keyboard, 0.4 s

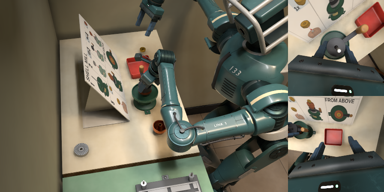R 0 865 1206, -39 90 -21, -49 0 87, 76. L 10 966 953, -32 91 25, 61 0 79, 54. Base. Camera 1894, 0 73 68, 100 0 0

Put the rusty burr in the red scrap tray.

R> s1 L> r42 x13
